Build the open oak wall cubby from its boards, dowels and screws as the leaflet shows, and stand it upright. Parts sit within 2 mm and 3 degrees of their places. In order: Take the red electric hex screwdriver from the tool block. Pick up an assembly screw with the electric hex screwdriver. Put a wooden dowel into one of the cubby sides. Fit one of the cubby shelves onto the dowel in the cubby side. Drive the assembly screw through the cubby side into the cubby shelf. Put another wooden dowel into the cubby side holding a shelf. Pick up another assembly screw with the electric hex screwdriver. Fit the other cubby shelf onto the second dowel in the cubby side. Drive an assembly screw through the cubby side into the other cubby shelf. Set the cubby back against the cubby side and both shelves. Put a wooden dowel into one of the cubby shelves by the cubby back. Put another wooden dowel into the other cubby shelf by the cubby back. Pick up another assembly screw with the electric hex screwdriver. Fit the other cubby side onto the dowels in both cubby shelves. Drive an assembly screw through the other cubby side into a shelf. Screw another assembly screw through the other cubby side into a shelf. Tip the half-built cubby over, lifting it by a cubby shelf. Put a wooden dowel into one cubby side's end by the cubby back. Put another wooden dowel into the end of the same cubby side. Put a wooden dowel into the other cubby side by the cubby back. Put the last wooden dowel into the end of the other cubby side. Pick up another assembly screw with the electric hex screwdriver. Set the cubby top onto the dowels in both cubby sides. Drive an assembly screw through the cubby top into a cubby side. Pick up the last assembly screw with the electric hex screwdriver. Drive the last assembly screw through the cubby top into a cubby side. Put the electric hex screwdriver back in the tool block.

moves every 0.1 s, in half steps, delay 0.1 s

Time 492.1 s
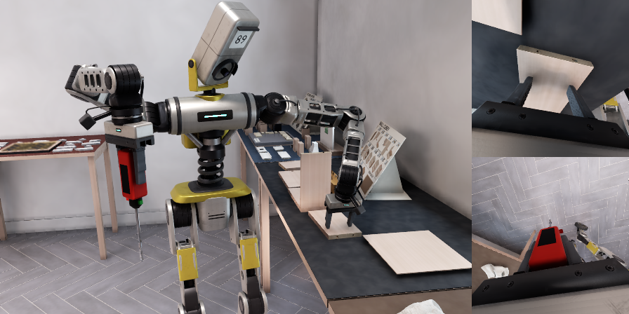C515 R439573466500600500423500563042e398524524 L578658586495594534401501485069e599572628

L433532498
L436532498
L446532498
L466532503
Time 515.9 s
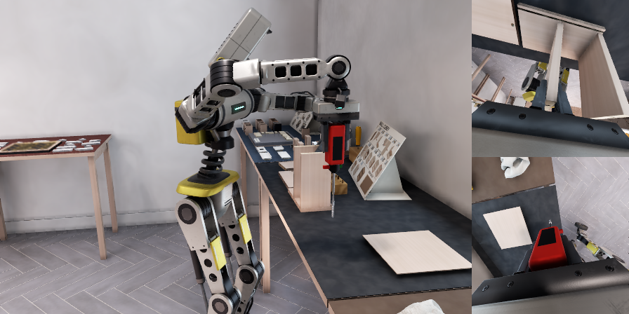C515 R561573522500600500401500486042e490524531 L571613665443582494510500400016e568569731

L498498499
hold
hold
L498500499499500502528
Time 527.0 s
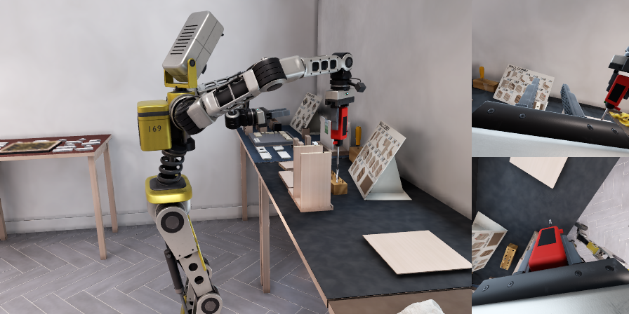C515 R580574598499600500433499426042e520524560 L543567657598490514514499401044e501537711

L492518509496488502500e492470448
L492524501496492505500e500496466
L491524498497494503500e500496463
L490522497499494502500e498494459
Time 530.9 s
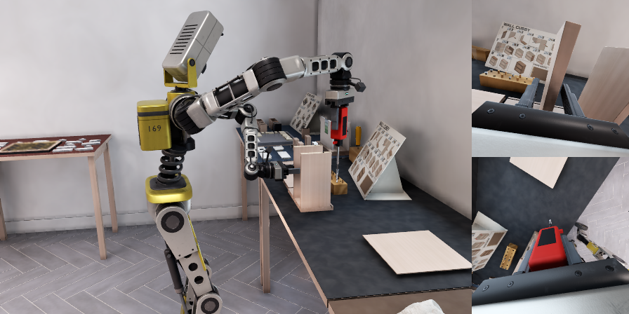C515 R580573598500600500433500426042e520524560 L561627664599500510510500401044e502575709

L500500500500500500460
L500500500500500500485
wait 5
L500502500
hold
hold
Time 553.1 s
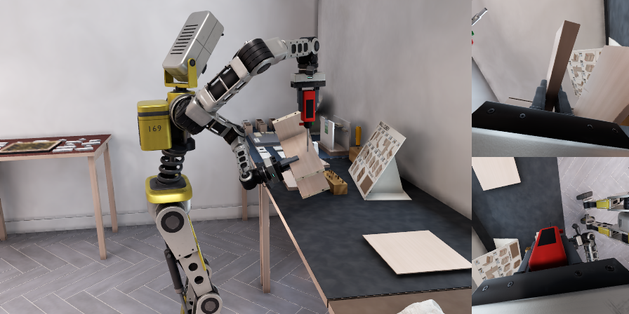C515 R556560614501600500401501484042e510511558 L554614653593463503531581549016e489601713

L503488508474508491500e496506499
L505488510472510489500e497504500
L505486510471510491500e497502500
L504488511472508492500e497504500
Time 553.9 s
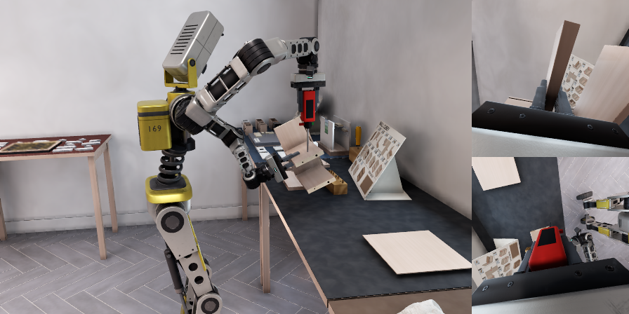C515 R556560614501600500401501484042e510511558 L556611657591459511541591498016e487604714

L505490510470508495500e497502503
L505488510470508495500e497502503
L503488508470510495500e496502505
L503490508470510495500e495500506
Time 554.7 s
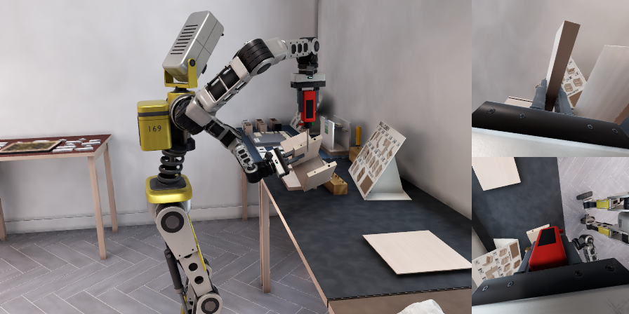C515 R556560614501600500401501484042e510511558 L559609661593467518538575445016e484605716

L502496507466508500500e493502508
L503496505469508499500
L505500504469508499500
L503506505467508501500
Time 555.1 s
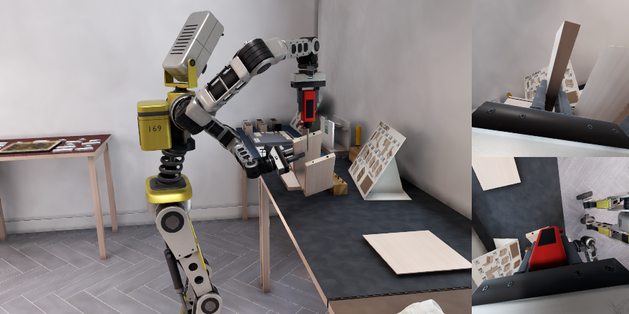C515 R556560614501600500401501484042e510511558 L560609663595475520531558424016e483606718

L502512504468510504500
L502516504468510504500
L500522503466508503500e489506509
L499528502466508503500e489506506
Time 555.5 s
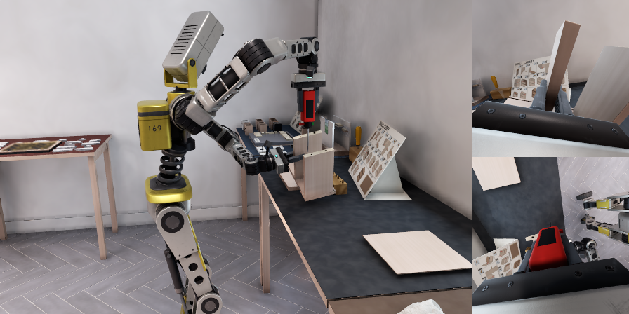C515 R556560614501600500401501484042e510511558 L561613664597485518522537410016e480608720

L500532500466510505500
L500534500468510507500
L498534499469508505500
L500530500473506503500
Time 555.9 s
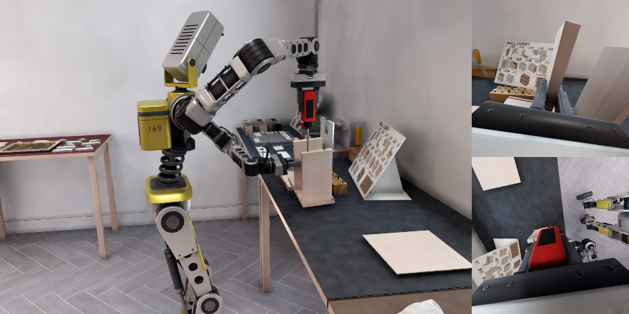C515 R556560614501600500401501484042e510511558 L561621664599496513513513402016e477610721

L500528500485504503500
L497522500
L496510499497500497500
L497508497
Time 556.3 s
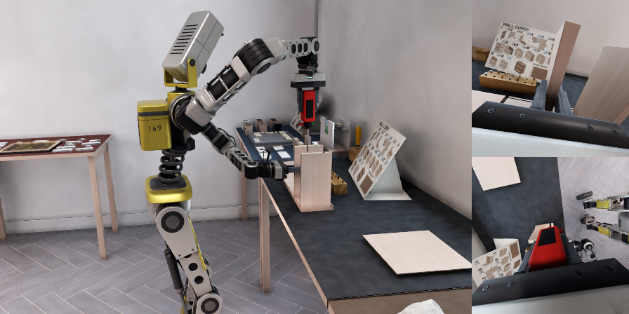C515 R556560614501600500401501484042e510511558 L561627664599501510510501401016e474612722

hold
hold
hold
L500496500501500496500
hold
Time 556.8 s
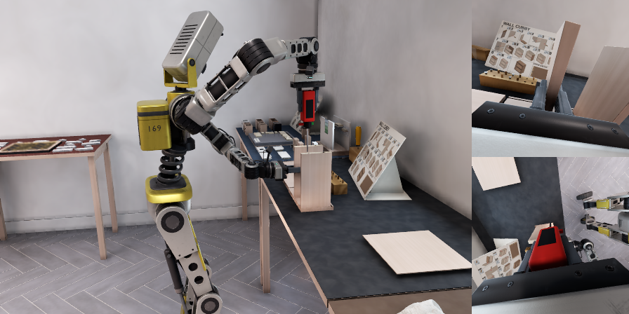C515 R556560614501600500401501484042e510511558 L562627665599502510510500401016e474612722

hold
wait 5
L500500500500500500528
hold
L497500500
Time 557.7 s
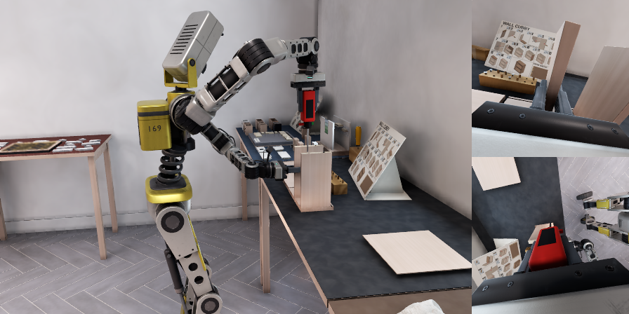C515 R556560614501600500401501484042e510511558 L562627665599502510510500400016e474612722

hold
hold
hold
L496502499
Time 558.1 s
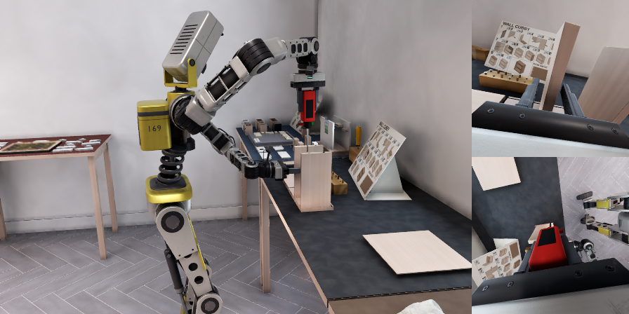C515 R556560614501600500401501484042e510511558 L561627665599501510510500400044e474612722

L484506497
L468508494
L451504492
L443500493
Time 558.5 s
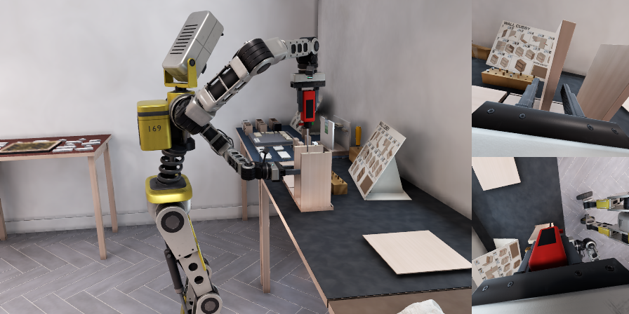C515 R556560614501600500401501484042e510511558 L557628664599502510510500400044e472613722

L450498497e484506510
L466500497
L483500498
hold
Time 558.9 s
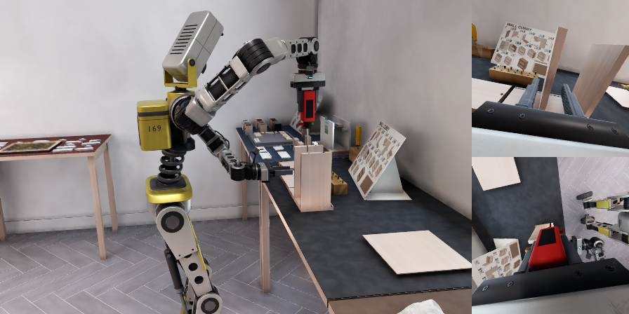C515 R556560614501600500401501484042e510511558 L547628663600502510510500400044e468615724

hold
L500500500500500503500
L490500502499500507500
L479502509500500513500
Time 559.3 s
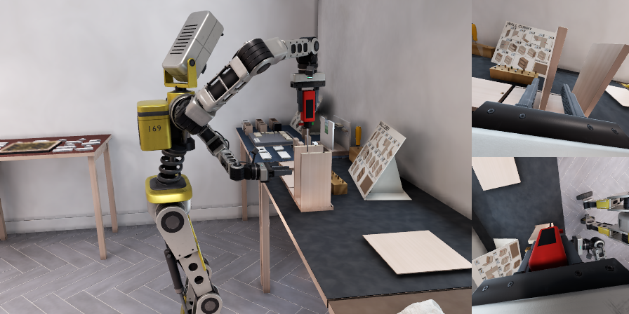C515 R556560614501600500401501484042e510511558 L546628663599503510510500400044e468615724

L469506518499500523500
L464508527497500531500
L465510541496500536500
L470512553496498536500e481472552
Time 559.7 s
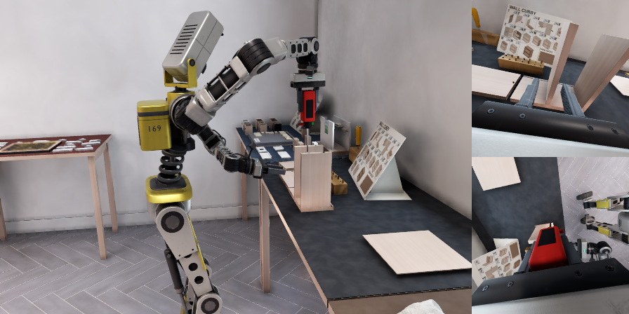C515 R556560614501600500401501484042e510511558 L539630667597523509510500400044e464614729

L476512564497500537500e484460558
L483510572497500537500e481454562
L487510579496500536500e478446563
L492512583496500536500e476440561
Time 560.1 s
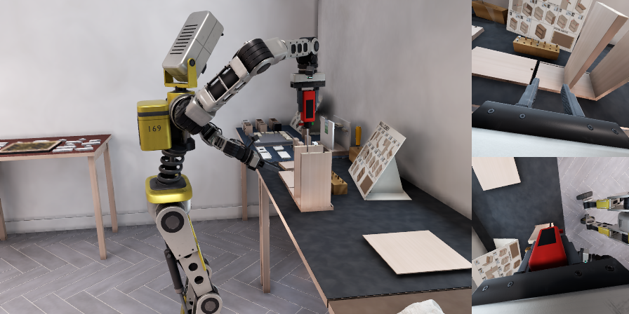C515 R556560614501600500401501484042e510511558 L535632682587549509510500400044e460606742

L494512587496500539500e474436557
L494512590496500539500e473434550
L494512590496500539500e475436542
L491510587496498539500e478442534
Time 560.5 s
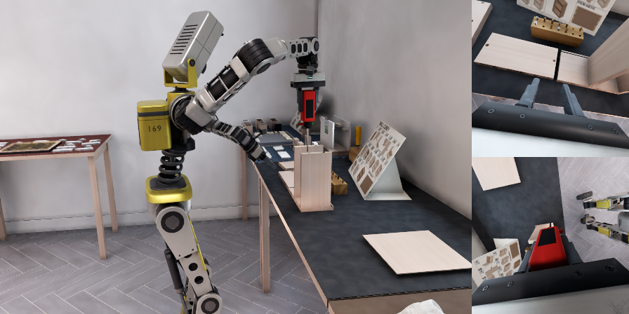C515 R556560614501600500401501484042e510511558 L533635702570572507510500400044e454592755

L488508582497498537500e482450527
L487508573497500534500
L490506555496500526500
L491504535497500519500
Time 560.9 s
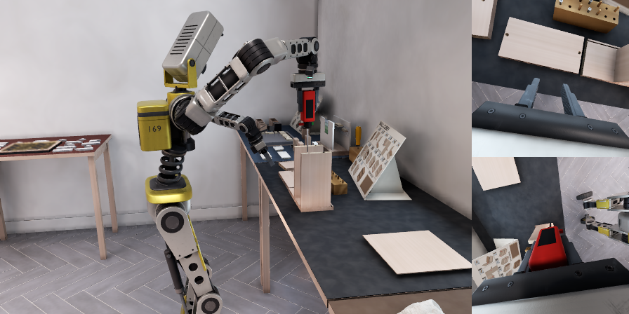C515 R556560614501600500401501484042e510511558 L531636719549587505510501400044e449581762

L494502516
hold
hold
hold
B497500497
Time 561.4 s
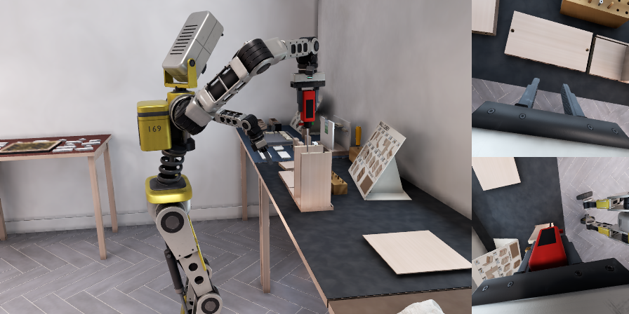C515 R556560614501600500401501484042e510511558 L530637722543590504510500400044e449579762

B488500488
B475501474
L497498497500500500500 B462501461
R494494495 B452502452
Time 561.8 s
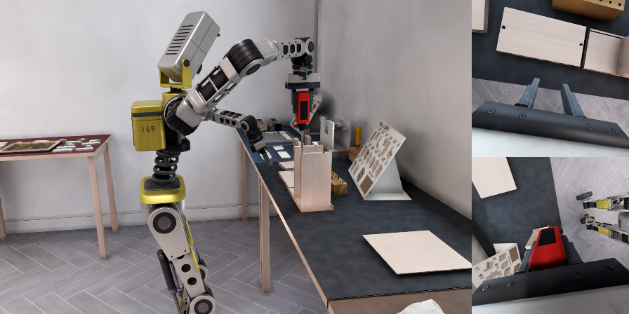C515 R548561606500600500401500490042e502511555 L528637715543590502504500400044e448579760

B445503444
L498498499 B441503439
B439503437
B440503438
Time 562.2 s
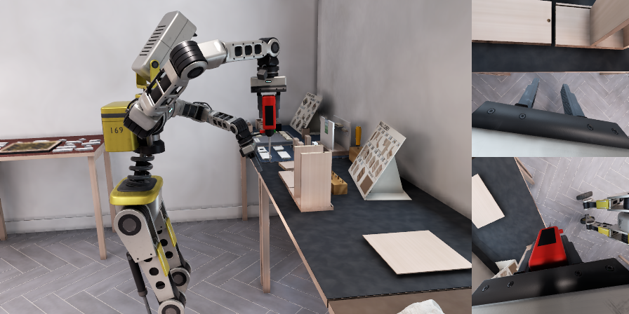C515 R516560582501600500400501507042e464511540 L516637693543590494487500401044e446579752

B444503443
B452503450
B461502459
B472501471
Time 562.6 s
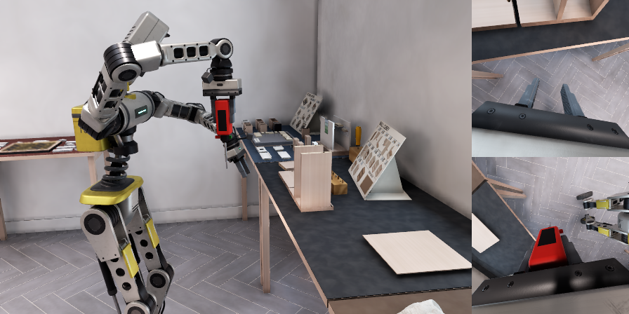C515 R482560565501600500403501524042e421511532 L500637675541590487470500405044e442579744

R504500501 L502502501 B485501484
R505500504 L502502504 B496500491
B501500483
R501500498 L501500498 B501500468
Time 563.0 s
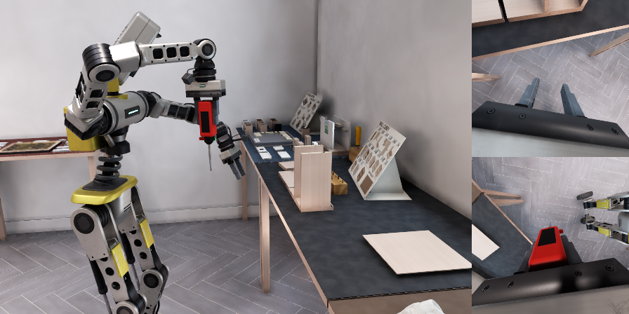C515 R473560561501600500404501529042e407511532 L497637670541590485465500406044e441579742

L498498496 B500500459
B500500463
B500500479
B503500491
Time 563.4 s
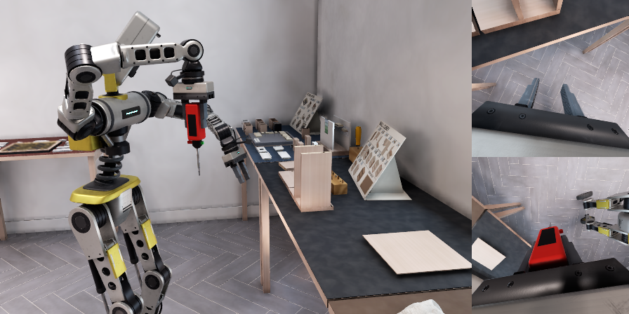C515 R464560550501600500408501539042e396511528 L500637655539590481455500411044e452579734

R502498504 L500500503 B513499490
B526499479
R505502494 B538499468
B548499460
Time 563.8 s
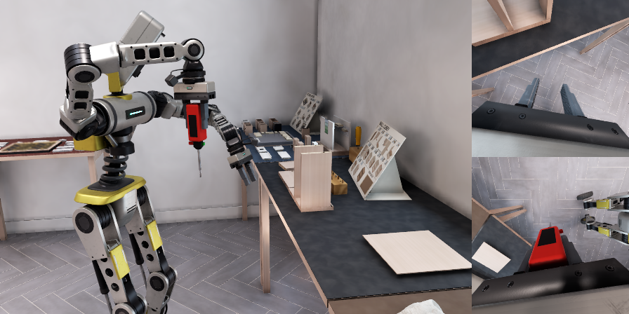C515 R467560543501600500410501544042e397511525 L508637647538590479451500413044e462579728

B555498453
R500498500 L501500498 B560497449
B562497447
B562497447
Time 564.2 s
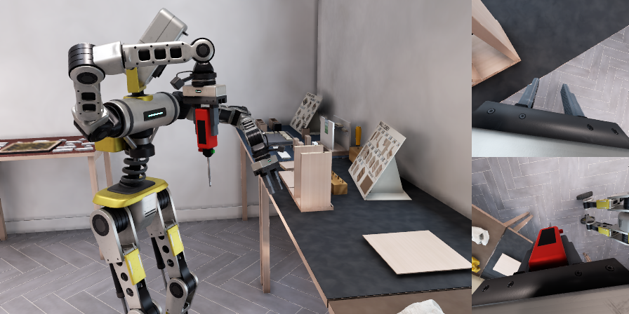C515 R476560520501600500418501557042e403511514 L532637617534590473439500421044e496579705

B559497449
B554497454
B546498460
B537499468
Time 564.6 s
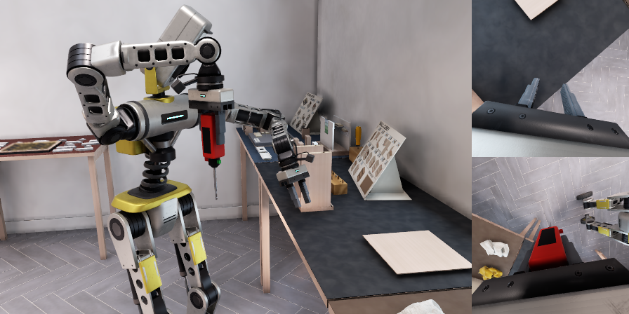C515 R481560496501600500427501568042e408511500 L551637582530590469427500431044e530579675

B525499478
B513500489
R499496504 L496498505
hold
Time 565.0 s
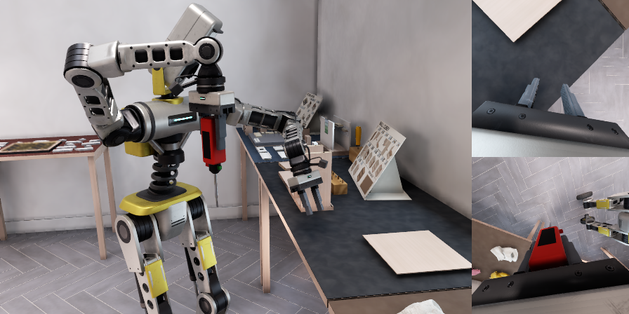C515 R482561486501600500431501572042e410511493 L557637569528590467423500436044e543579659

R500496503 L500500503
hold
hold
hold
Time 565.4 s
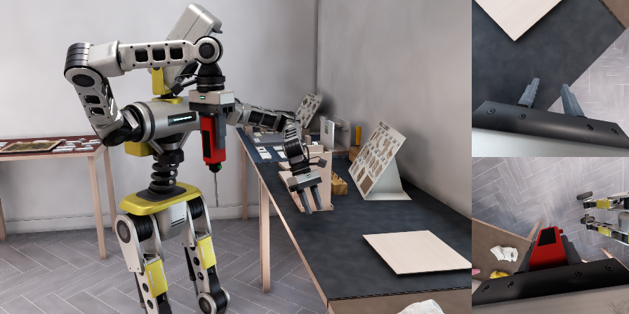C515 R482560487501600500431501572042e410511494 L556637570528590467424500435044e543579659

hold
L511498494502502491500
L525496487506504484500
L542488476511506472500
L557478467514508462500
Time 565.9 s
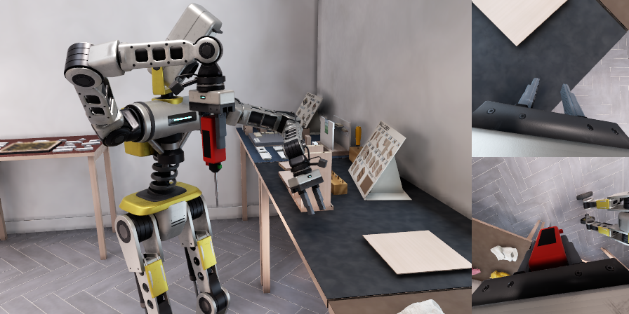C515 R482560487501600500431501572042e410511493 L559636568533589468423506437044e544580657

L563464457518510458500
L566458454522510456540
L562460456525508456540
L556464459525506456540
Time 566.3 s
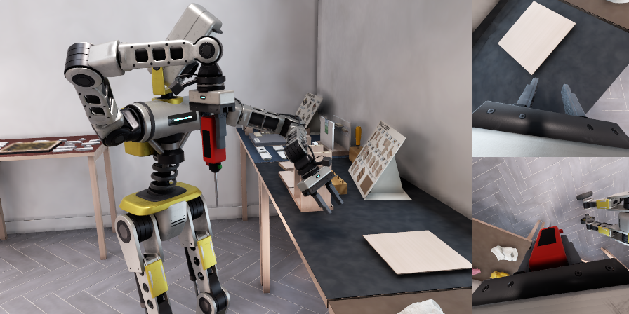C515 R482560487501600500431501572042e410511493 L573630559557579477425538445062e547581644

L550474464528506455526e503494429
L545486470529504457500e499496431
L539502476530502460500e492506435
L533516481531500461500e487514436
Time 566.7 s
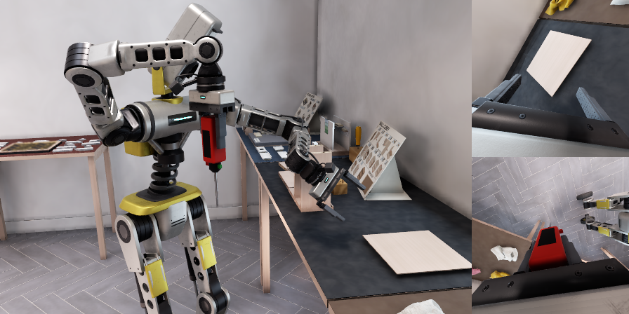C515 R482560487501600500431501572042e410511493 L584624551580559489442571460110e547580628

L526530488534498461500
L522540493533496462500
L517550499533496465500
L511552502530494468500
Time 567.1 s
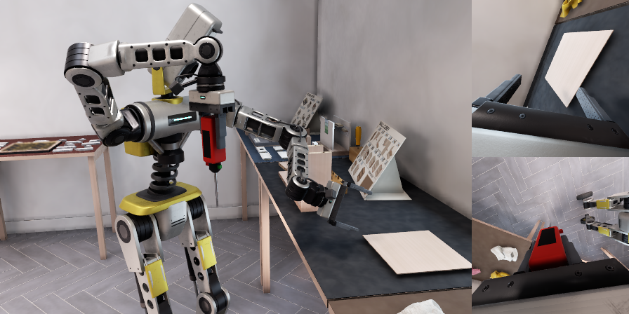C515 R482560487501600500431501572042e410511493 L591630548594534502467593481110e543585614

L506544502522494477500
L503532503516496485500
L503518503
hold
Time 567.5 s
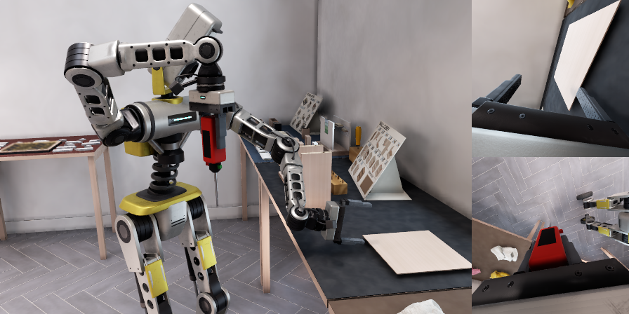C515 R482560487501600500431501572042e410511493 L593639548599514510487599498110e534593603

L499500502500500500500
L499500502
L502502501
L509512502
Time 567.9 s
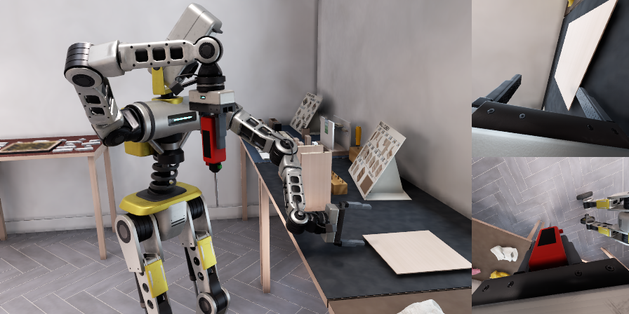C515 R482560487501600500431501572042e410511493 L593640548599513511487599499110e534594603

L514524502
L519528503
L521526503502500501500
L526518504
